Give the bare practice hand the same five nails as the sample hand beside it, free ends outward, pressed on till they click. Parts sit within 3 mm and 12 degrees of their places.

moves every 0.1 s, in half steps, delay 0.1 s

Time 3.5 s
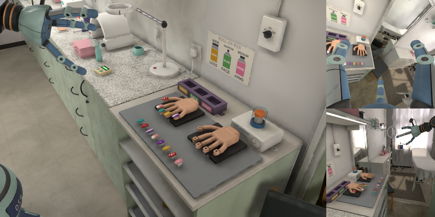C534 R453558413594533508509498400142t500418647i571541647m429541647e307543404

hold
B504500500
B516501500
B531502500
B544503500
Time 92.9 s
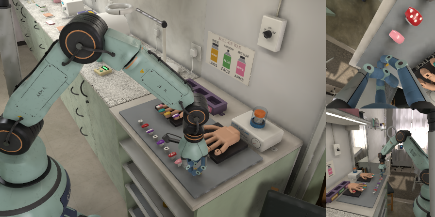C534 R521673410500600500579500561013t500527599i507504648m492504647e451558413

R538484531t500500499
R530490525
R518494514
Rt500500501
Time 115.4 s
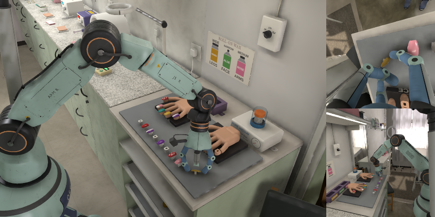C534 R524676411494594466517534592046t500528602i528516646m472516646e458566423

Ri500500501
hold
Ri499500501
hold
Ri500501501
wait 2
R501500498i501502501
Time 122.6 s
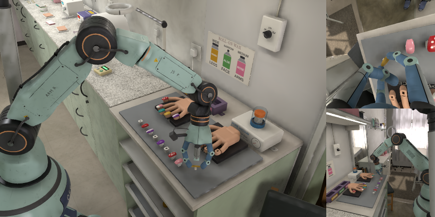C534 R524669412494594466517534592036t500528602i522512647m478513647e455563422

R486490513512530495500
R488496514512532495500
R489500512512532495500
R489500512510534494500
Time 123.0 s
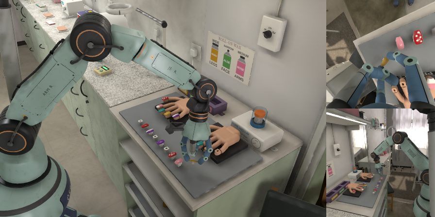C534 R522666414491596475538527589036t500528602i522512647m478513647e453561421

R487500511510534494500
R486498513513532493500
R486500513513532493500
R489500512512534495500
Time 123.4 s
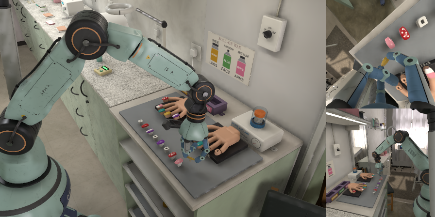C534 R519666418491598485560517578036t500528602i522512647m478513647e451558420

R489500512512534495500
R489500512510532494500
R486500513509532491500
R485498515509534491500
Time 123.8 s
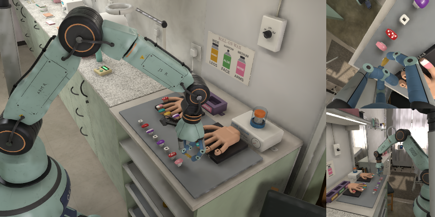C534 R516666421493600495579509561036t500528602i522512647m478513647e448556418

R485500515507534490500
R485500515504532488500
R485500515502532488500
R487500516503532486500
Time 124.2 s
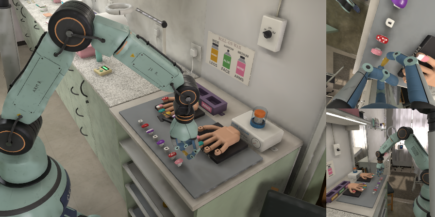C534 R513666424500600501592499539036t500528602i522512647m478513647e443552418

R487500516505532487500
R485500515504534488500
R485500515504534488500
R487500516504532488500
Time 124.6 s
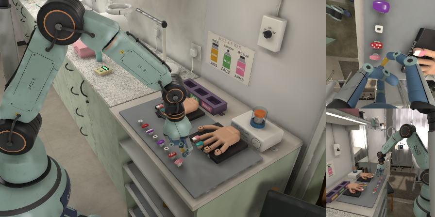C534 R511666427511599502598489515036t500528602i522512647m478513647e437548419

R487500516504532488500
R487500516502532488500
R484500517502534488500
R484500517502534488500
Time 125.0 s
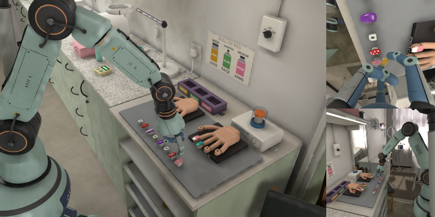C534 R508666431520598500597480490036t500528602i522512647m478513647e432545420

R485500515498534487500
R487500516495534488500
R489500517494534490500
R489502517494534490500
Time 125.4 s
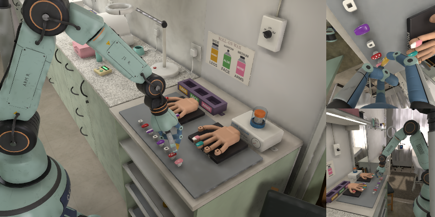C534 R505666434528596492590471466036t500528602i522512647m478513647e429544422

R489500517494534490500
R487500516494534490500
R487500516493534487500
R489502517493534487500
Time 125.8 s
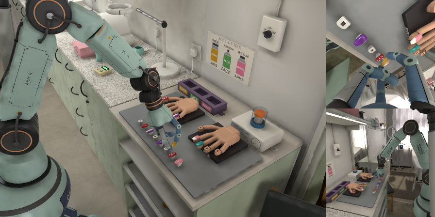C534 R502666437532593480576463447036t500528602i522512647m478513647e428544426

R489500517495534488500
R490500515494534490500
R488502514494532490500
R490506515494530490500
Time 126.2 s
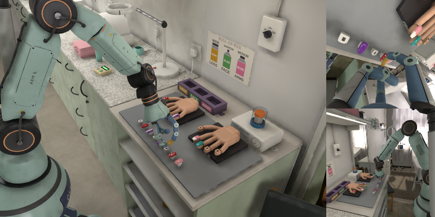C534 R500666440533589467557454432036t500528602i522512647m478513647e430546430

R492514511497520494500
R494518508499508497500
R495512504
R497506501500502500500
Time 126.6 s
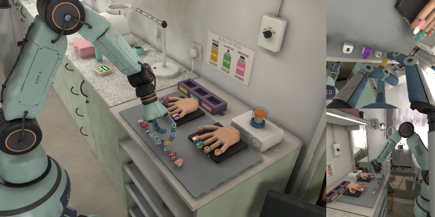C534 R498668442532586460543449426036t500528602i522512647m478513647e432548435

hold
hold
hold
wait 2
R500504500
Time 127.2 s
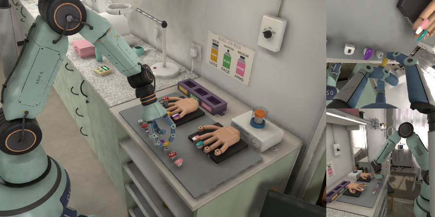C534 R498669443531586459543449425036t500528602i522512647m478513647e433548435

R499508497
R499512497
R500512500
R500508500
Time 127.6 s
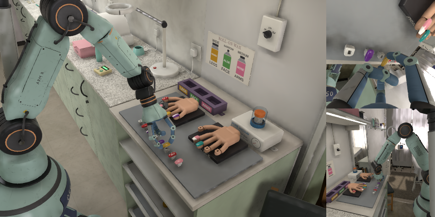C534 R497671442531586459543449425036t500528602i522512647m478513647e434549435

R500506500
hold
R500502500
hold
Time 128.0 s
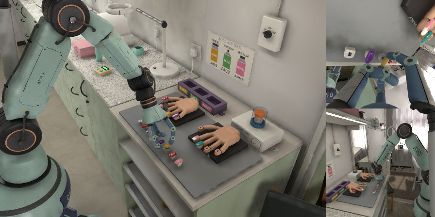C534 R498672442531586459543449425036t500528602i522512647m478513647e434550436

hold
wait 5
R501502498
hold
R498502499
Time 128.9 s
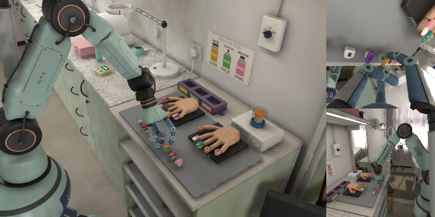C534 R498672442531586459543449425036t500528602i522512647m478513647e435550436

hold
R500502500
hold
hold
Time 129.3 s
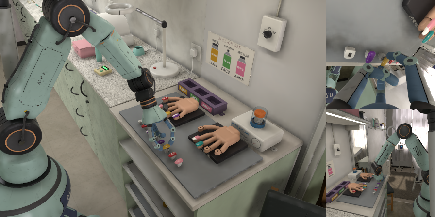C534 R497673442531586459543449425036t500528602i522512647m478513647e435550436

hold
hold
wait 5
R500502500
hold
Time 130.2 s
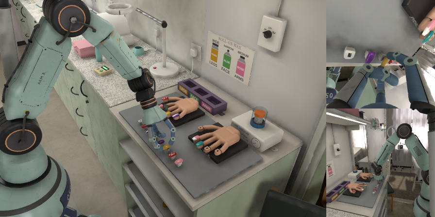C534 R497673442531586459543449425036t500528602i522512647m478513647e435550436

hold
hold
hold
hold
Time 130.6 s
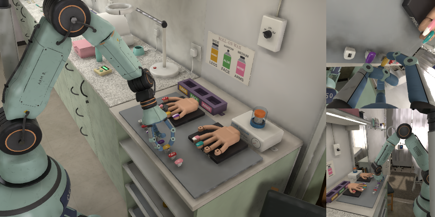C534 R497673442531586459543449425036t500528602i522512647m478513647e435550436

hold
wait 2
R499502502
hold
R500502500
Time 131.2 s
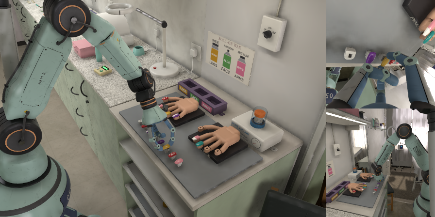C534 R497673442531586459543449425036t500528602i522512647m479513647e435550436

hold
hold
hold
hold
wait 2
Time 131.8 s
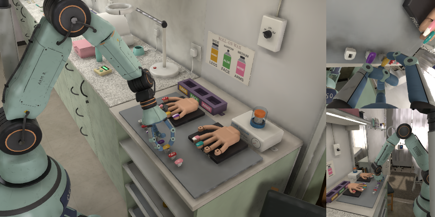C534 R497673442531586459543449425037t500528602i522512647m479514647e435550436

hold
hold
R501502498
hold
Ri499500499m500498499
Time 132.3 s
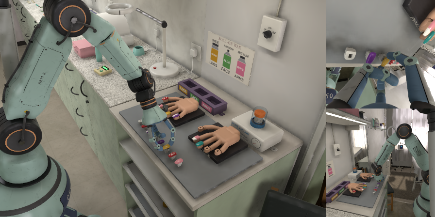C534 R497673442531586459543449425037t500528602i522512647m479513647e435550436

hold
Rm500497499
R500502500i497500499
Ri496500499m502498500
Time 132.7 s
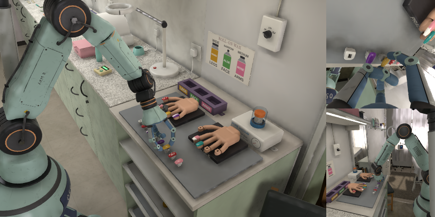C534 R497673442531586459543449425037t500528602i523513647m478512646e435550436

R500502500i495500498m503499500
hold
hold
hold
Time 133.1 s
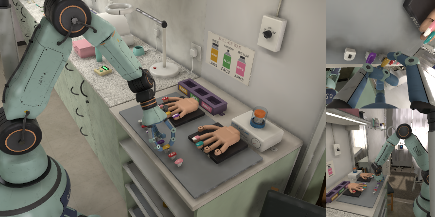C534 R498674442531586459543449425037t500528602i522513646m478511647e435550437

hold
hold
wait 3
R500498500
hold
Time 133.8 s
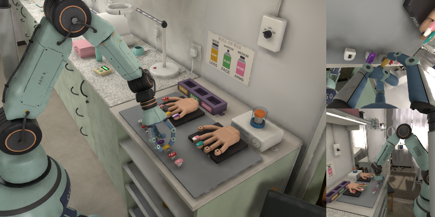C534 R497673442531586459543449425037t500528602i522513646m478511647e435550437

R500498500
R499498497
hold
hold
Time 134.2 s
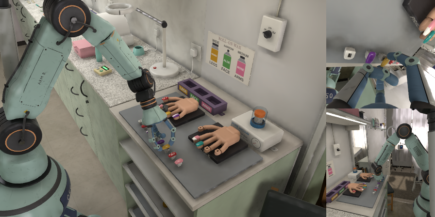C534 R497673442531586459543449425037t500528602i522513646m477511647e435550436

hold
hold
hold
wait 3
R500502500
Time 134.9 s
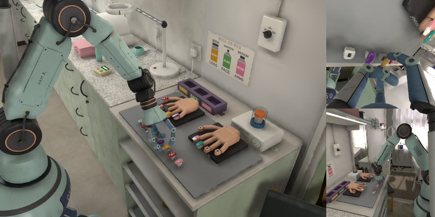C534 R497673442531586459543449425037t500528602i522513646m477511647e435550436

hold
hold
hold
R499502497
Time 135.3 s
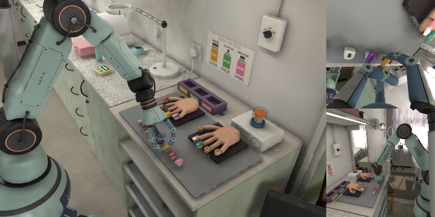C534 R497673442531586459543449425037t500528602i522513646m477511647e435550436

hold
R501504498
hold
hold
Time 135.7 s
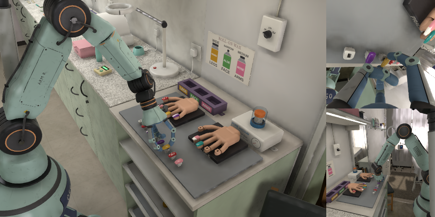C534 R497673442531586459543449425037t500528602i522514646m478511647e435550436

Ri498498501m502503500
R498504499i498497501m502505500
Rm503505499
Ri496497500
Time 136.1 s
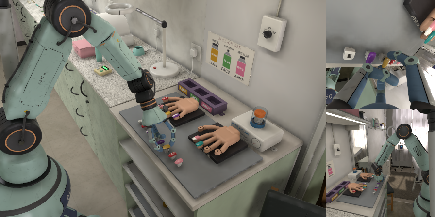C534 R497674442531586459543449425037t500528602i523512647m479514647e435550436

Ri499500500m499499500
Ri500501500m498497501
hold
Rm499498500
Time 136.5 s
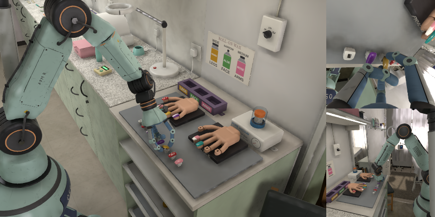C534 R497674442531586459543449425035t500528602i521511647m479513647e436550436

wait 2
Ri503502499m497502499
hold
Rm496502500
Ri504503500m495503500
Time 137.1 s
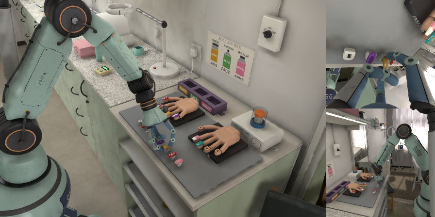C534 R497674442531586459543449425038t500528602i522513646m477513646e436550436

Ri504503500m495503500
Ri505503500m495503500
Ri505503500m494503500
Ri505503501m496502501
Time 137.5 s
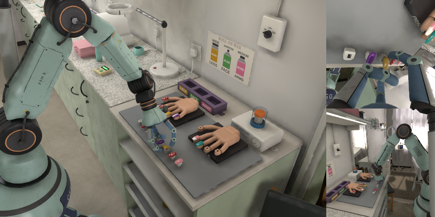C534 R497674442531586459543449425046t500528602i527516646m472516646e436550436

Ri504502500
hold
hold
R500486500
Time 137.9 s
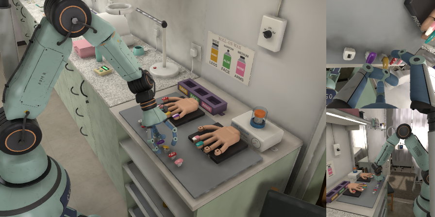C534 R497674442531586459543449425052t500528602i532518646m468519647e436550436

R500472500
R500462500
R500460500
R500474500
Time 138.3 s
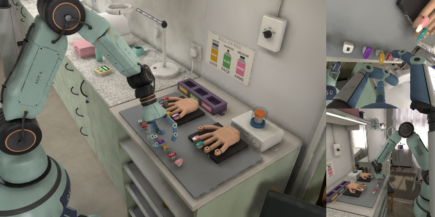C534 R497668442531586459543449425053t500528602i532518646m468519647e432548435

hold
hold
hold
R500486500500498500500t500489519i495497500m506497499
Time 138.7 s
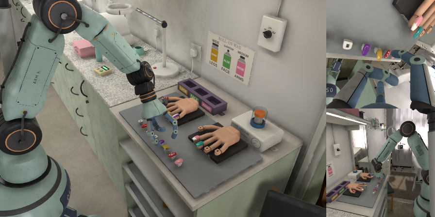C534 R497666442531586459543449425053t500528602i532518646m468519647e430547433

R501474498501494503500t500450545i490494500m511494500
R501480498503486506500m511494500
R502492496508476511500i490494500m510494500
R500500496510470512500t500488504
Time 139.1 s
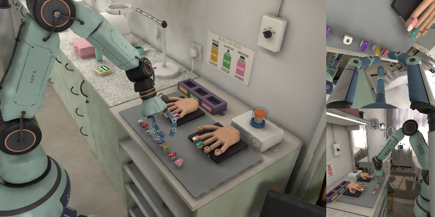C534 R497662442531588464550452428030t500485645i524513646m477513647e428545431

R499500493510470512500i496498500m503498500
R500500496509470514500
R502500496510470515500
R502500496511468513500t500499501
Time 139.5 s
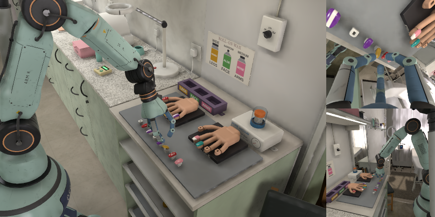C534 R498662441529593477570463439026t500480646i519511646m481511647e425543427

R501500494510468512500
R501500494509470514500
R502498496508470515500
R502498496504468513500
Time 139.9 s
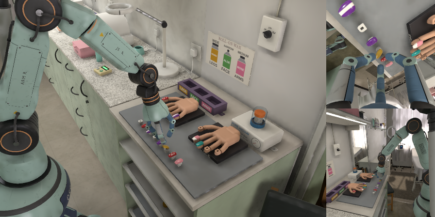C534 R498662440524597491585475455027t500479647i519511646m481511647e424542423

R502500496503468515500
R502500496502468517500
R505500496501468516500
R503502495501468516500
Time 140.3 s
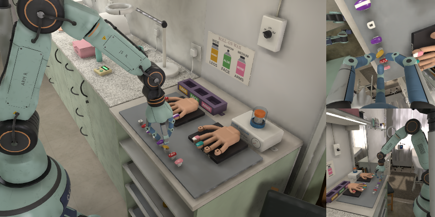C534 R498662440514599498596486476027t500479647i519511646m481511647e426542422

R502500496501470516500
R502500496501470516500
R502502496501470516500
R502500496501470516500
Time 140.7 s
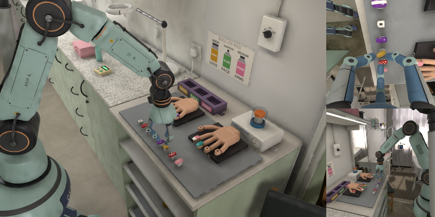C534 R498662439502600500600498499027t500479647i519511646m481511647e430545422

R502500496499470515500
R504500497494470515500
R504500497493468514500
R503500499493468514500
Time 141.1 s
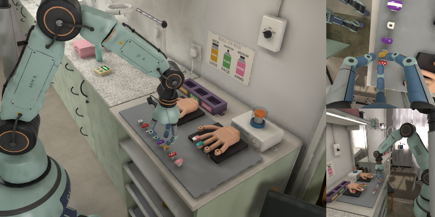C534 R498662438490599497597510522027t500479647i519511646m481511647e435548423

R501502498493470514500
R503502499493470514500
R503500499493470514500
R503500499493472514500
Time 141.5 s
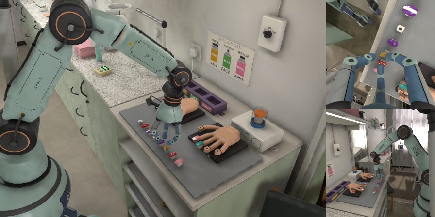C534 R499662438481598489587522544027t500479647i519511646m481511647e440551425

R501502498494474512500
R501504498495480509500
R501504498497488505500
hold
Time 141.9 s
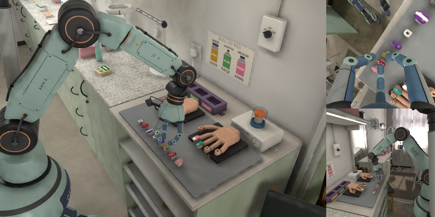C534 R499662437476595481576531557027t500479647i519511646m481511647e444554428

R500502500
hold
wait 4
R499512502
R498524504
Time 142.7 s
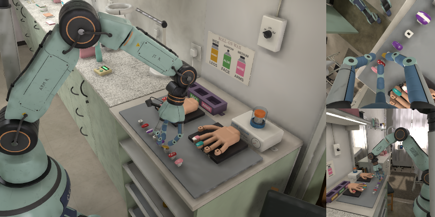C534 R499663437476595480576531557027t500479647i519511646m481511647e445554428

R498524504499502502500
R498520504
hold
hold
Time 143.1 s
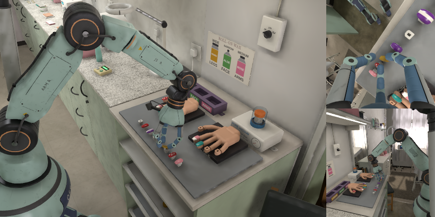C534 R498667438475595480576532557027t500479647i519511646m481511647e447556429

hold
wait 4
R500506500501500498500
R500512500503498499500
R501512498
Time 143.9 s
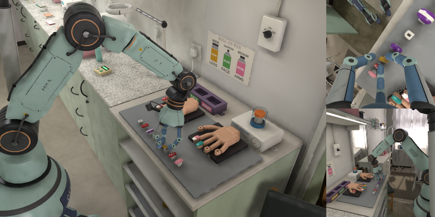C534 R498668438476595481576531557027t500479647i519511646m481511647e447557429

R501508498
R500506500
R500506500
hold
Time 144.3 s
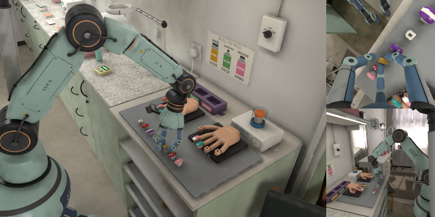C534 R498670438475595481576531558027t500479647i519511646m481511647e448557429

hold
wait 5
R499500502
hold
hold
